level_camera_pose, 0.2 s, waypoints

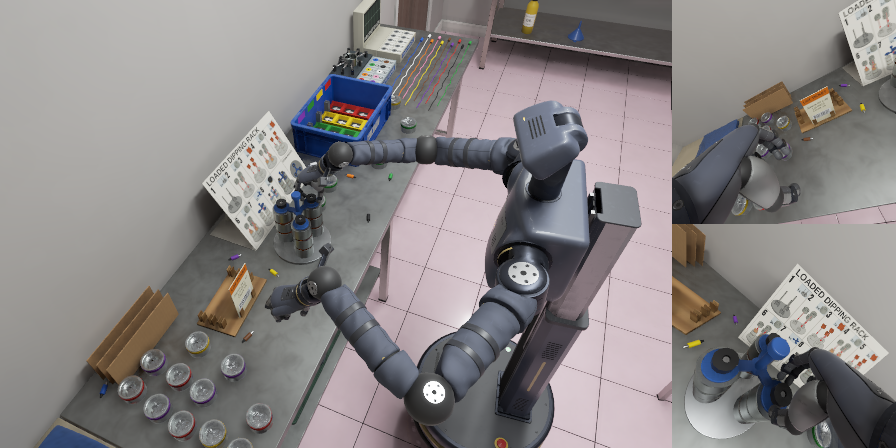R -126 1121 1144, 0 100 0, -94 0 35, 36, tips 15 21 124, 24 72 125, 7 72 125, -10 40 66, -21 39 60. L -151 1053 673, 3 99 10, 98 -1 -20, 42, tips 15 -18 124, 23 -75 125, 6 -76 125, -10 -40 66, -21 -39 59. Base. Camera 1305, -3 74 67, 100 4 0
R469780536500600500406500535036t500500500i500500500m500500500r500500500l500500500 L462763418503599510598499480042t500500500i500500500m500500500r500500500l500500500 B500500500

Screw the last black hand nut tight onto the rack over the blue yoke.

R469780536501600500407501536030t500502500i500496500m500495500r500500499 Ll501500499
